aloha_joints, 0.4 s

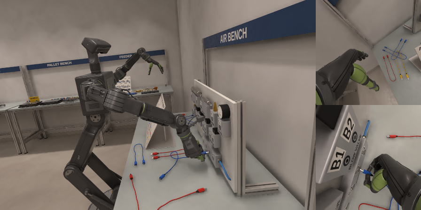R joints 87 57 -117 78 -105 41 -38, 590 -396 61, 52 50 -69, 0 -81 -59, 2, tips 17 34 107, 18 56 109, 7 45 63, -10 43 56, -22 42 51. L joints 106 86 -69 104 89 -91 18, 405 448 412, -1 -1 -100, -100 1 1, 96, tips 15 12 123, 21 -106 124, 4 -106 125, -13 -107 122, -28 -104 102. Torso joints 457. Base. Camera 398 -1228 554, 0 97 -25, 99 -2 -11
[1.857, 1.508, -1.197, 1.823, 1.562, -1.594, 0.309, 1.00, 0.015, 0.012, 0.123, 0.021, -0.106, 0.124, 0.004, -0.106, 0.125, -0.013, -0.107, 0.122, -0.028, -0.104, 0.102, 1.515, 0.990, -2.045, 1.355, -1.826, 0.708, -0.666, 0.02, 0.017, 0.034, 0.107, 0.018, 0.056, 0.109, 0.007, 0.045, 0.063, -0.010, 0.043, 0.056, -0.022, 0.042, 0.051, 0.457, 0.000, 0.000, 0.000]

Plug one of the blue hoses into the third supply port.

[1.857, 1.508, -1.197, 1.822, 1.562, -1.594, 0.309, 1.00, 0.015, 0.012, 0.123, 0.021, -0.106, 0.124, 0.004, -0.106, 0.125, -0.013, -0.107, 0.122, -0.028, -0.104, 0.102, 1.522, 0.998, -2.041, 1.351, -1.811, 0.714, -0.690, 0.00, 0.018, 0.041, 0.103, 0.020, 0.046, 0.103, 0.007, 0.045, 0.063, -0.010, 0.043, 0.056, -0.022, 0.042, 0.051, 0.457, 0.000, 0.000, 0.000]
